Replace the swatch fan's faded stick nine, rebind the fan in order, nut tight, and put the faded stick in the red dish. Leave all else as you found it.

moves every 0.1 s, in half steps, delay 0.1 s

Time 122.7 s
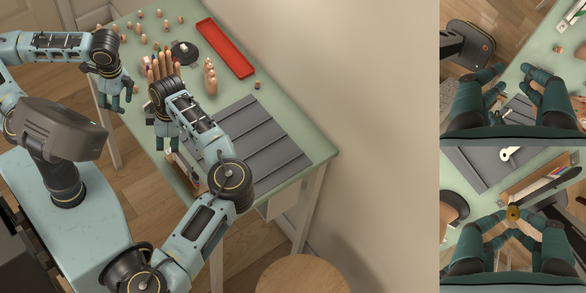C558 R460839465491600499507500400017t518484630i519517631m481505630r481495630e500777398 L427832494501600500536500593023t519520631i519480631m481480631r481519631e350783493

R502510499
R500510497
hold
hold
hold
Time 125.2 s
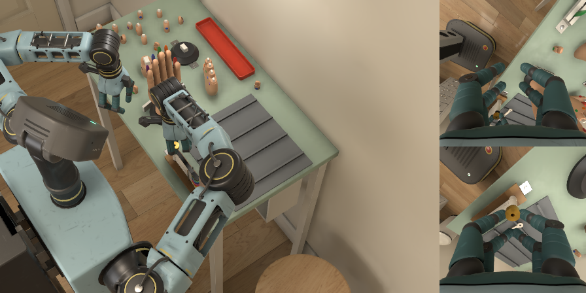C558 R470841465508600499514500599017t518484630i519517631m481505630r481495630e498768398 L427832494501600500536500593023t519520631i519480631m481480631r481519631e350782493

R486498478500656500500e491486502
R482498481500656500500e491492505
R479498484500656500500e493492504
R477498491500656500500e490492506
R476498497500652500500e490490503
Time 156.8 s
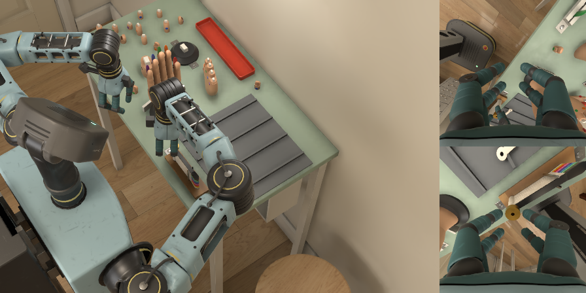C558 R460841465491600500502500400030t519477631i519523631m481523631r481477631e500778398 L427832494501600500536500593023t519520631i519480631m481480631r481519631e350784493

R500500497
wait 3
Rt500505500i500495500m500495500r500505500
hold
Rt500505500m500495500r500505500
Rt500505500i500495500m500495500r500505500
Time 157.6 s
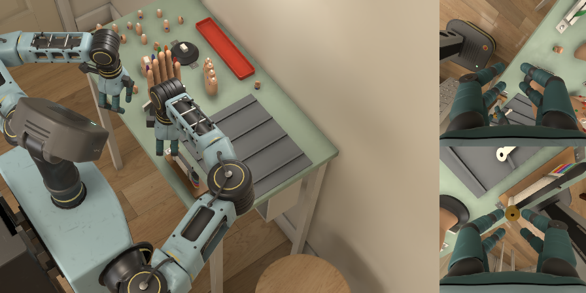C558 R460841465491600500502500400024t519480631i519520631m481520631r481480631e501778398 L427832494501600500536500593023t519520631i519480631m481480631r481519631e350784493

Rt499500500i500495500m500495500r500505500
Rt500499500i500501500m500495500r500505500
Ri500501500m500495500r500505500
Rm500495500r500505500
Rm500495500r500505500
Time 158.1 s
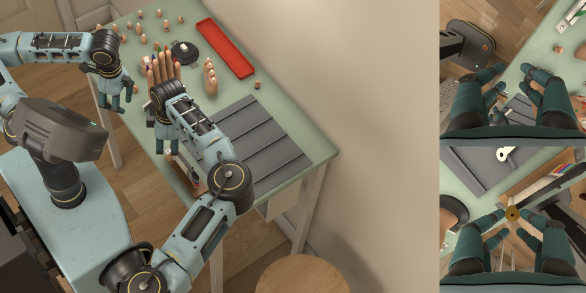C558 R460841465491600500502500400022t519481631i519519631m481513631r481487631e501778398 L427832494501600500536500593023t519520631i519480631m481480631r481519631e350784493

Rm500495500r500505500
Rm500495500r500505500
Rm500495500r500505500
Rt500509497i500486495m500488494r500512494
Rt500518493i500473488m500477486r500524486
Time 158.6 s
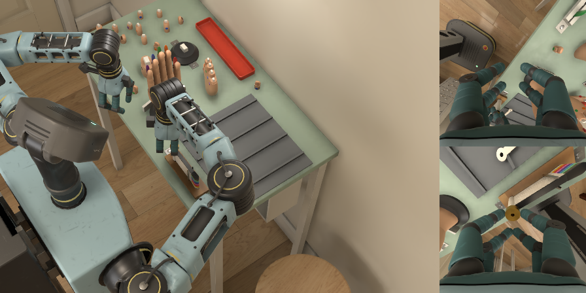C558 R460841465491600500502500400019t519483631i519517631m481506631r481494631e501778398 L427832494501600500536500593023t519520631i519480631m481480631r481519631e350784493

R500498497500504500500t500524488i500465480m500469477r500531477
R500498500500522500500t500523489i500466481m500470478
R501496504500548500500
R503496510500582500500t500521490m500471479
R504496515502612499500e495490504
R509498516502632499500e495488504
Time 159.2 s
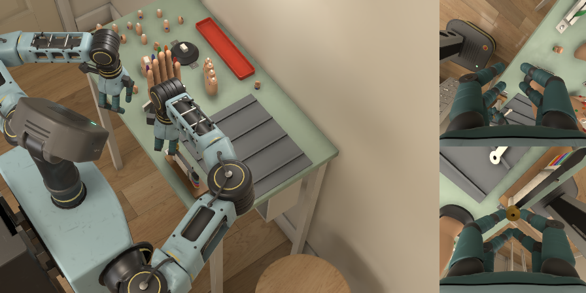C558 R460841467491600502473500404017t519484630i519517631m481505630r481495630e501778398 L427832494501600500536500593023t519520631i519480631m481480631r481519631e350784493

R512498514502640499500e495486504
R516498510500642500500e495486504
R519498507500642500500e496482501
R521498503500644500500
R521498500502644499500
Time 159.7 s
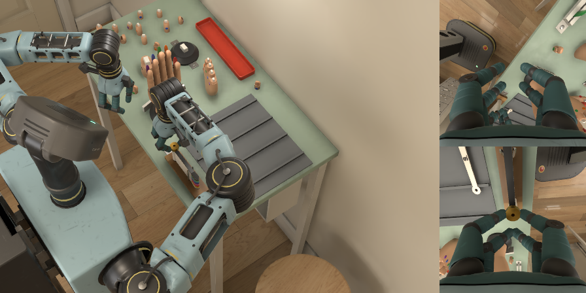C558 R463841469496600507409500459017t519484630i519517631m481505630r481495630e500775398 L427832494500600500536500593023t519520631i519480631m481480631r481519631e350783493

R522496495502644499500
R521498490502642499500e496484501
R520498486500642500500e494484502
R517498483500644500500e493484504
R514498480500644500500e493488504
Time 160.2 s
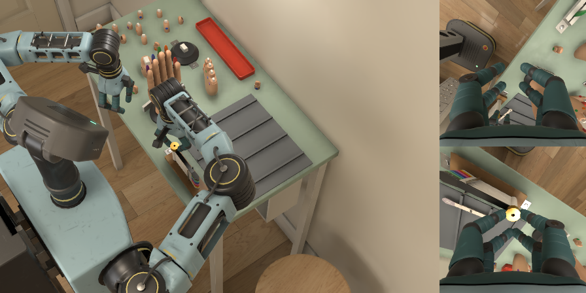C558 R467841469505600507416500554017t519484630i519517631m481505630r481495630e500772398 L427832494501600500536500593023t519520631i519480631m481480631r481519631e350783493

R510498478500644500500e493488504
R506498476500642500500
R501498476500638500500
R498498479499618498500
R496498483499592498500
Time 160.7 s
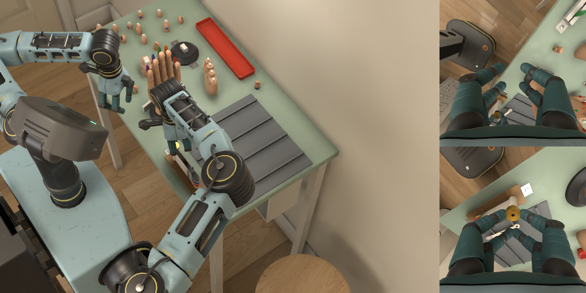C558 R469841465508600500500500600017t519484630i519517631m481505630r481495630e499770398 L427832494501600500536500593023t519520631i519480631m481480631r481519631e350783493

R495498488500556500500
R496498493500528500500
hold
hold
hold
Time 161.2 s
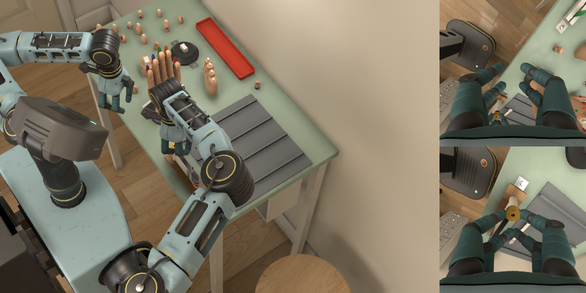C558 R469841463508600496541500591017t519484630i519517631m481505630r481495630e499770399 L427832494500600500536500593023t519520631i519480631m481480631r481519631e350783493

hold
hold
R499498493500524500500e496492501
R497498490500550500500
R493498485500590500500
R487498485500618500500
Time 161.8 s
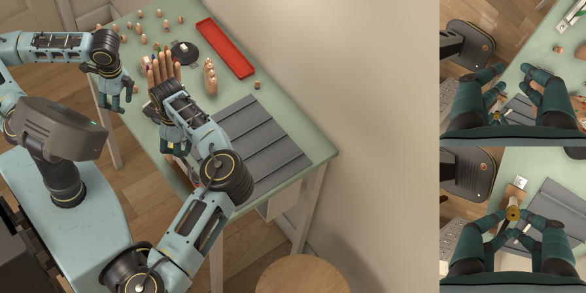C558 R469841463508600495554500584017t519484630i519517631m481505630r481495630e498769399 L427832494501600500536500593023t519520631i519480631m481480631r481519631e350783493

R481498484500638500500e496494501
R478498487502646499500e494490502
R478498492502650499500e494490502
R477498498502646499500e494492502
R482498500500626500500e494492502
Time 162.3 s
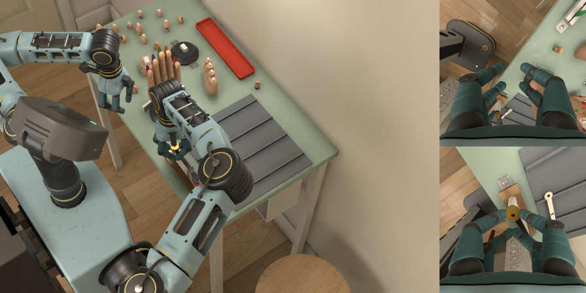C558 R465841460501600491600500504017t519484630i519517631m481505630r481495630e498767399 L427832494501600500536500593023t519520631i519480631m481480631r481519631e350783493

R486498502501596502500
R493498501501560502500
hold
R499498498
hold
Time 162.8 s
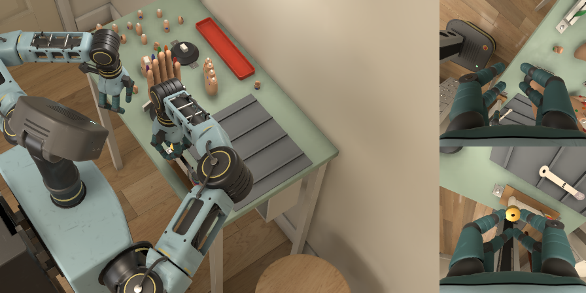C558 R463841461496600492587500452017t519484630i519517631m481505630r481495630e497766399 L427832494500600500536500593023t519520631i519480631m481480631r481519631e350783493

hold
Rt500521491i500466480
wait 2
Rt500511496i500481492m500484491r500516491
Rt500500499i500501500m500501500r500501500
Rt500498500i500502500m500502500r500498500
Rt500496500i500504500m500504500r500496500
Rt500492500i500508500m500513500r500486500
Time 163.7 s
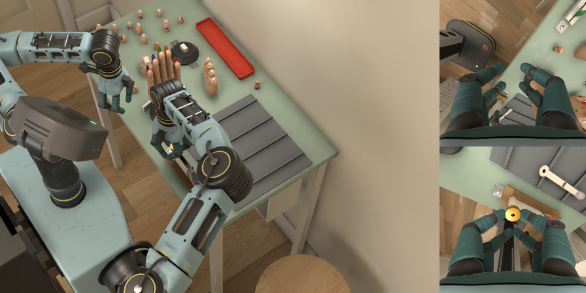C558 R462841461496600493587500451021t519482630i519519631m481507631r481493631e497766399 L427832494501600500536500593023t519520631i519480631m481480631r481519631e350783493

Rt500491500i500508500m500515500r500485500
Rt500496500i500502500
Rt500501501m500507500r500493500
R503496495500474500500
R509492492500428500500
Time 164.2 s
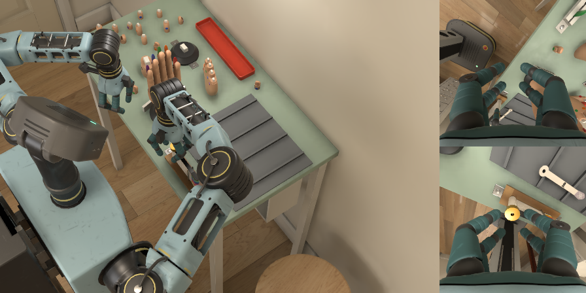C558 R462841461496600493587500451034t519475630i519525631m481522631r481478631e497766399 L427832494501600500536500593023t519520631i519480631m481480631r481519631e350783493

R516490491500384500500e503504497
R520492493500356500500e500506503
R523496499500348500500e500504500
R522498505500344500500
R521500509500344500500
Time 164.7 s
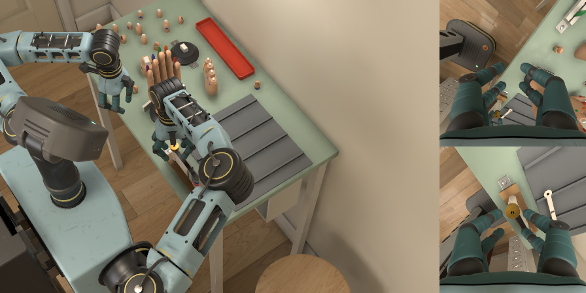C558 R466840461503600492595500532031t519476631i519524631m481523631r481477631e498767398 L427832494501600500536500593023t519520631i519480631m481480631r481519631e350783493

R517498514500344500500
R514498517500344500500e501510502
R510498521500344500500e498504501
R504500520502344499500
R498500520502344499500
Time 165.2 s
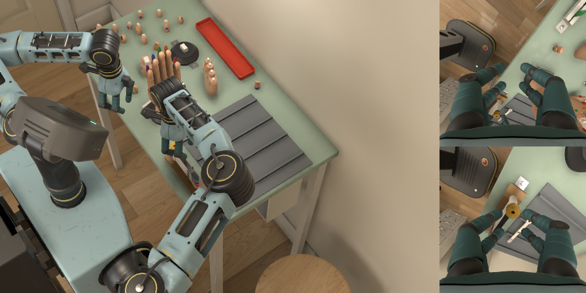C558 R469840464508600498516500599031t519476631i519524631m481523631r481477631e499769398 L427832494501600500536500593023t519520631i519480631m481480631r481519631e350783493

R493500519500344500500
R488498520500344500500e500514503
R484500516500344500500e500512503
R479498512500344500500e500508500
R477500507500344500500
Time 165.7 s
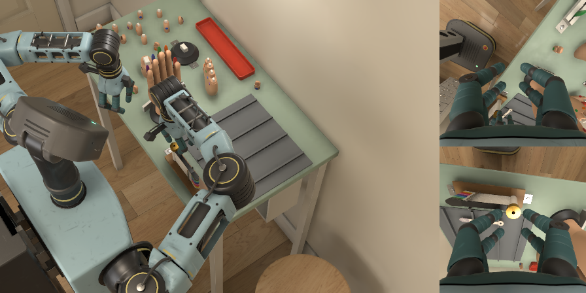C558 R468840469505600507420500560031t519476631i519524631m481523631r481477631e500772398 L427832494501600500536500593023t519520631i519480631m481480631r481519631e350783493

R476498502500344500500
R476498497500344500500
R478498492501344502500e501516502
R478500487501344502500e503512497
R480500483501344502500e502510499
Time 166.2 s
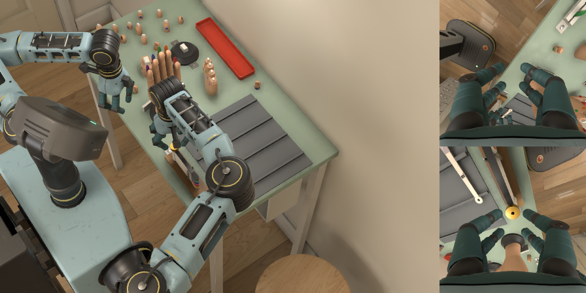C558 R463840470497600508406500466031t519476631i519524631m481523631r481477631e500775398 L427832494501600500536500593023t519520631i519480631m481480631r481519631e350783493

R485502479500344500500
R491506476500342500500
R495506478500368500500
R497506484500416500500
hold
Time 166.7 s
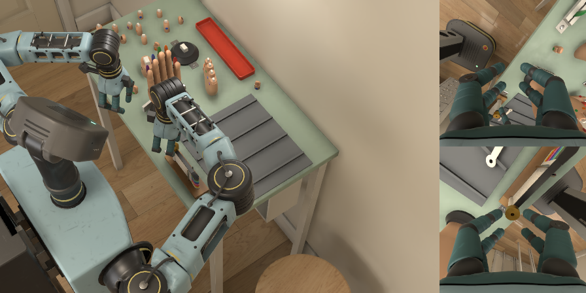C558 R460841466491600500492500400031t519476631i519524631m481523631r481477631e501778398 L427832494501600500536500593023t519520631i519480631m481480631r481519631e350783493

R499500496
hold
hold
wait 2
Rt500505500i500495500m500496500r500505500
hold
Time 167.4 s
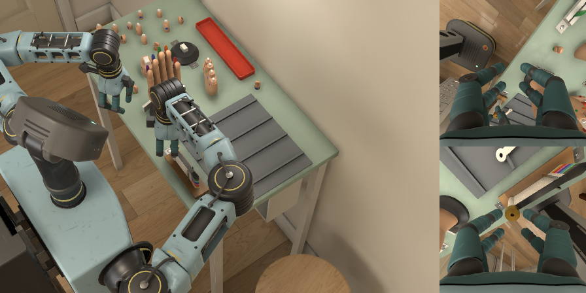C558 R460841465492600499501500400031t519477631i519524631m481523631r481477631e500779398 L427832494501600500536500593023t519520631i519480631m481480631r481519631e350783493

Rt500505500i500495500m500496500r500505500
Rt500505500i500495500m500496500r500505500
Rt500505500i500495500m500496500r500505500
Rt500500499i500500499m500496500r500505500
Ri500500499m500496500r500505500
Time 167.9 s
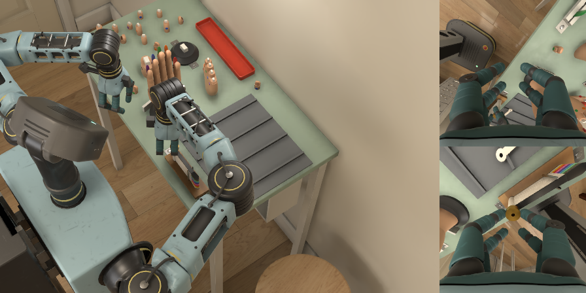C558 R460841465492600500501500400020t519482632i519519632m481516631r481485631e500779398 L427832494501600500536500593023t519520631i519480631m481480631r481519631e350783493

Rt500500499m500496500r500505500
Rm500496500r500505500
Rt500499500i500500501m500496500r500505500
Rm500496500r500505500
Rm500496500r500505500
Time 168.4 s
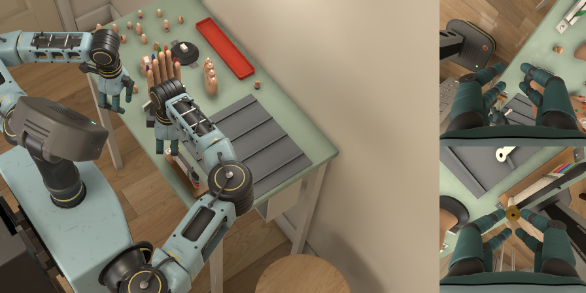C558 R460841465492600499501500400023t519481631i519520631m481511631r481492631e500779398 L427832494501600500536500593023t519520631i519480631m481480631r481519631e350783493

Rt500503499i500494498m500496498r500505498
Rt500513496i500480492m500484492r500517491
Rt500502500i500497499m500496500r500501500
Rt500498501i500501500m500498501
Rm500497501
Rt500504499i500494499m500495498r500505498
Rt500513495i500480492m500483490r500518490
Rt500521490i500469484m500472481r500529480
R500498500500512500500t500523489i500467481m500470478r500532477
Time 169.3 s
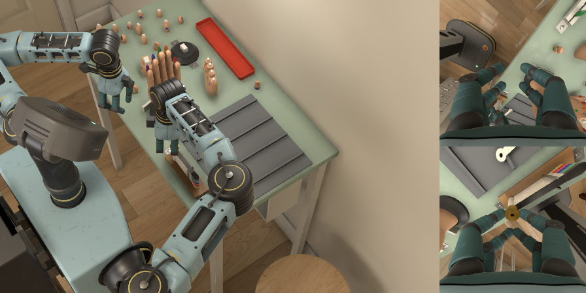C558 R460841465492600499501500400019t519482631i519517631m481506631r481495631e500779398 L427832494501600500536500593023t519520631i519480631m481480631r481519631e350783493

R500496503500536500500t500521490i500467481e496492501
R499496508502572499500
R503496513502608499500m500471480
R509496516502636499500e497488503
R514496517503650500500e497482503
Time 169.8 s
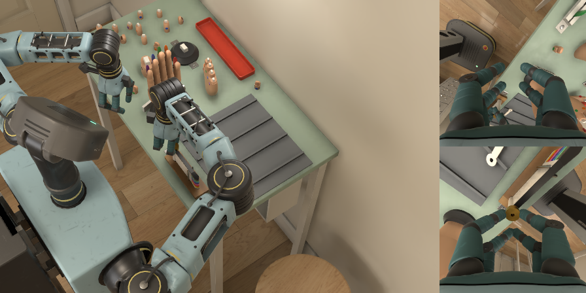C558 R460841467492600503461500408017t519484630i519516631m481505630r481496630e500777398 L427832494501600500536500593023t519520631i519480631m481480631r481519631e350783493

R519496513503656500500e497478503
R519496507502658499500
R521496503500644500500
R517498499500618500500
R513498497500582500500
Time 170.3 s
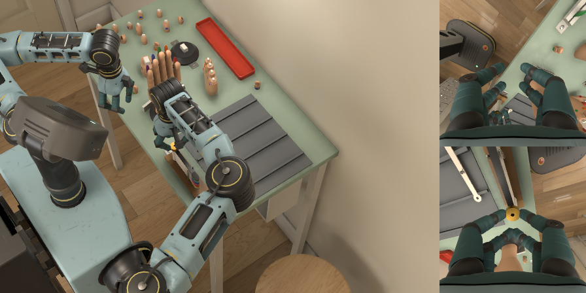C558 R464841470498600508402500479017t519484630i519516631m481505630r481496630e500774398 L427832494501600500536500593023t519520631i519480631m481480631r481519631e350783493

R507498496502546499500
hold
hold
hold
hold
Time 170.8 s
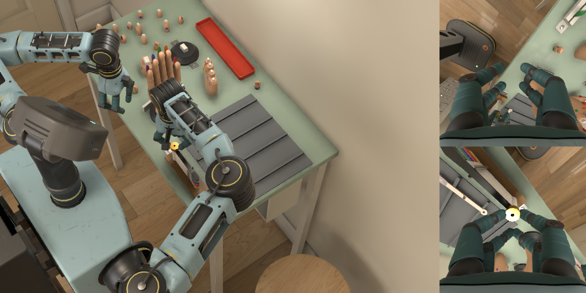C558 R465841470502600509401500516017t519484630i519516631m481505630r481496630e500774398 L427832494501600500536500593023t519520631i519480631m481480631r481519631e350783493

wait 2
R503498495500524500500e495494504
R508498494500554500500
R514498491500594500500
R517498489500624500500e493488504
R517498483500646500500e491484505
R516496479500654500500e491482505
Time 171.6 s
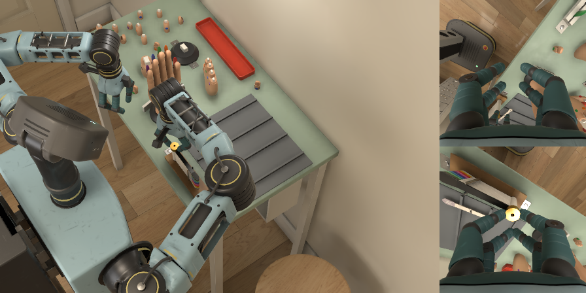C558 R468841469505600507422500562017t519484630i519516631m481505630r481496630e500772398 L427832494501600500536500593023t519520631i519480631m481480631r481519631e350783493

R511496475500658500500t500520491i500466480e493486504
R504498473500654500500e493490504
R499498477500632500500
R497498481499602498500
R497498487500562500500
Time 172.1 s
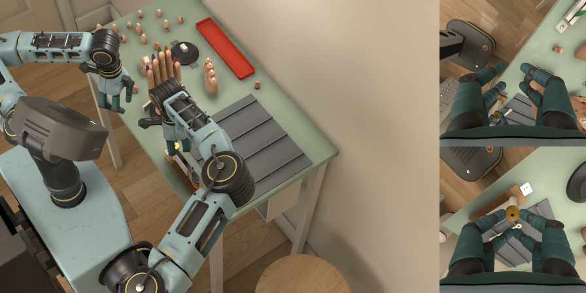C558 R469841465509600499514500599017t519484630i519516631m481505630r481496630e499770398 L427832494500600500536500593023t519520631i519480631m481480631r481519631e350783493

hold
R499498496500510500500
hold
hold
hold
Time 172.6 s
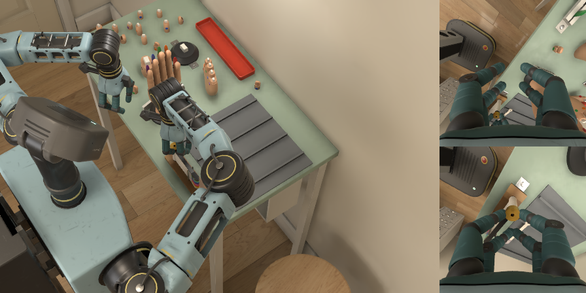C558 R469841464508600497533500594017t519483630i519516631m481505630r481496630e499770399 L427832494501600500536500593023t519520631i519480631m481480631r481519631e350783493

hold
R498498491500524500500
R495498488500554500500
R491498484500594500500e496492501
R487498482500624500500e496492501
R483498483500646500500e496492501
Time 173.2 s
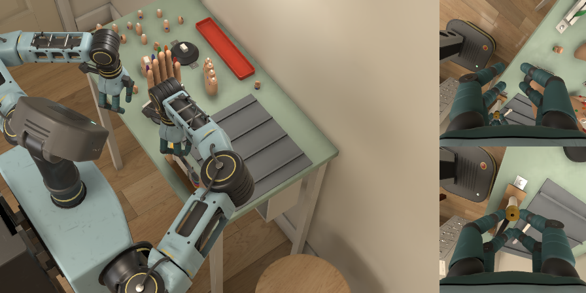C558 R468841462507600495561500579017t519483630i519516631m481505630r481496630e498769399 L427832494501600500536500593023t519520631i519480631m481480631r481519631e350783493

R480496486500654500500e496492501
R477498491500658500500e494492502
R476498497500654500500e493492504
R479498500500632500500
R486498502500602500500
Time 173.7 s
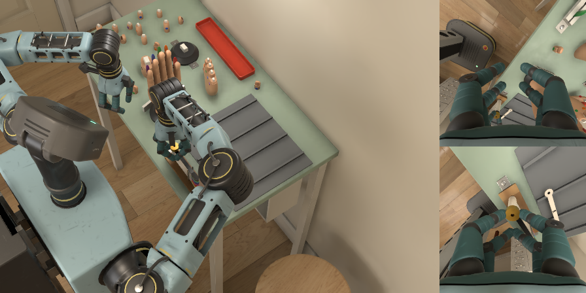C558 R464841461499600491599500486017t519484630i519516631m481505630r481496630e497767399 L427832494500600500536500593023t519520631i519480631m481480631r481519631e350783493

R491498502502562499500
hold
hold
R499498498501502502500
hold
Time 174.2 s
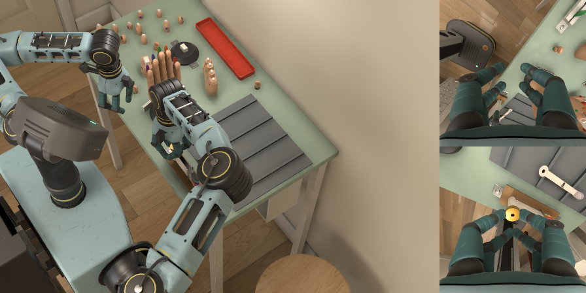C558 R462841461496600492587499451017t519484630i519516631m481505630r481496630e497767399 L427832494501600500536500593023t519520631i519480631m481480631r481519631e350783493

hold
hold
Rt500510497i500481492m500484492r500517491
Rt499500500i500500501m500499500r500499500
Rt500498500i500502500m500502500r500498500
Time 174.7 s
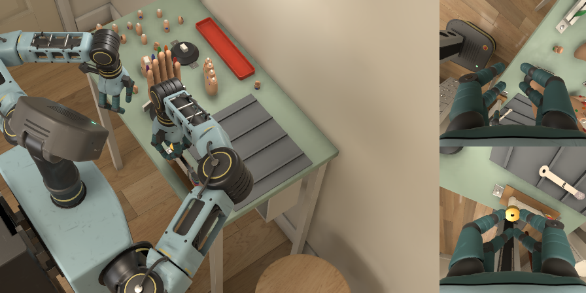C558 R462841461496600492587500452018t519483630i519517631m481506630r481495631e497767399 L427832494501600500536500593023t519520631i519480631m481480631r481519631e350783493

R499498496t500496500i500504500m500504500r500496500
Rt500492500i500507499m500514500r500488500
Rt500492500i500508499m500514500r500484500
Rt500497500i500503500m500512500
Rt500502500
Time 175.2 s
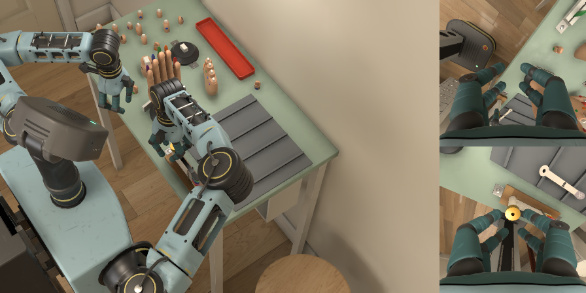C558 R462841461496600492587500452034t518474630i519525631m481519631r481482631e498767399 L427832494501600500536500593023t519520631i519480631m481480631r481519631e350783493

R505496496500474500500
R509492492500428500500i500499500
R516490491500384500500t500500501e502502499
R522492495500356500500e500502500
R523496499500346500500
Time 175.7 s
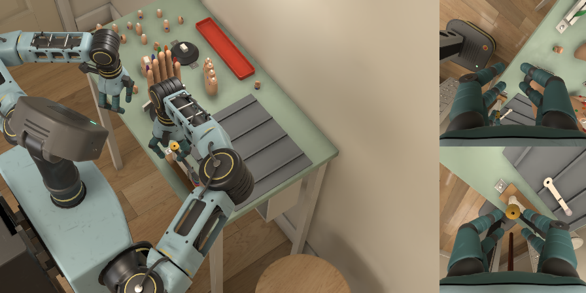C558 R465840460500600491600500500031t518477631i519524631m481523631r481477631e498767398 L427832494500600500536500593023t519520631i519480631m481480631r481519631e350783493

R522498505500344500500
R521500509500344500500
R517500514500344500500e500506500
R514500517500342500500
R508498519500342500500
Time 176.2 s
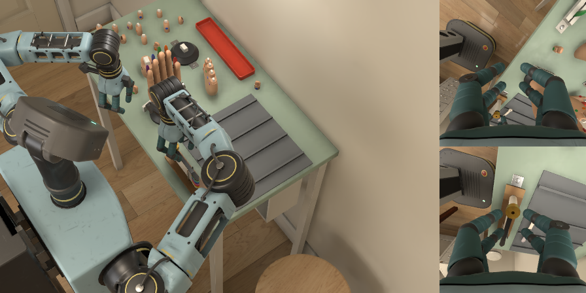C558 R469840462507600495555500583031t518476631i519524631m481523631r481477631e499769398 L427832494500600500536500593023t519520631i519480631m481480631r481519631e350783493

R504498520500342500500
R497498521500344500500e500512503
R493500519500344500500e502508499
R487500519502344499500e502506499
R484500516502342499500e501512502
